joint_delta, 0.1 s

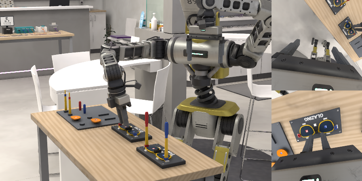R joints 92 22 -98 62 -73 88 -107, 531 -121 47, -17 12 -98, 55 83 0, 26. L joints 140 32 -117 84 -50 98 -135, 438 174 311, 0 0 -100, 0 -100 0, 110. Torso joints 388. Camera 1989 790 583, -84 -49 -23, -51 86 0

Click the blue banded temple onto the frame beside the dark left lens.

R550561501563508534609500 L500500500500500500500500
